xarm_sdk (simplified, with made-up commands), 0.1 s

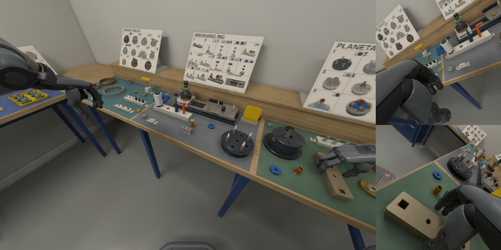R 369 -548 899, -1 1 -100, 36 93 0, 62, tips 17 7 124, 27 86 125, 6 86 125, -13 40 67. L 499 340 1089, 0 0 -100, -98 18 0, 39, tips 17 -19 124, 26 -75 125, 6 -74 125, -13 -40 66. Base. Head 0 42. Camera 134 0 1342, 74 0 -67, 0 -100 0
right.set_servo_cartesian([369.4, -548.3, 899.3, 179.9, -0.7, 159.1])
right.set_gripper_position(547)
right.move_thumb(17.1, 7.5, 124.1)
right.move_index(27.1, 86.0, 124.9)
right.move_middle(5.6, 85.6, 124.6)
right.move_ring(-13.1, 40.2, 66.6)
left.set_servo_cartesian([499.0, 339.9, 1089.3, -179.9, 0.0, -100.2])
left.set_gripper_position(344)
left.move_thumb(17.3, -19.0, 123.8)
left.move_index(26.0, -74.5, 124.9)
left.move_middle(5.6, -74.3, 124.7)
left.move_ring(-13.1, -40.5, 66.2)
base.move(0.0, 0.0, 0.0)
head.move(0.1, 42.0)

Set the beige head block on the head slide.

right.set_servo_cartesian([368.9, -549.1, 886.9, 179.9, -0.5, 159.0])
right.set_gripper_position(549)
right.move_thumb(17.1, 7.1, 124.0)
right.move_index(27.0, 85.1, 124.9)
right.move_middle(5.6, 84.2, 124.7)
right.move_ring(-13.1, 40.2, 66.7)
left.set_servo_cartesian([498.8, 339.9, 1089.5, -179.9, 0.1, -100.2])
left.move_thumb(17.2, -19.1, 123.8)
left.move_index(26.3, -74.3, 125.0)
left.move_middle(5.6, -74.4, 124.6)
left.move_ring(-13.2, -40.5, 66.3)
head.move(0.2, 42.0)
